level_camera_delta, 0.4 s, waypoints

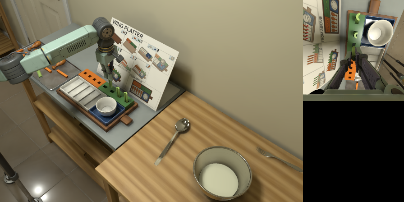R -189 884 976, 0 100 0, -57 0 -82, 9. Base. Camera 1035, 0 74 68, 100 0 0

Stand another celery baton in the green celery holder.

R501519499500512500498 B500500500
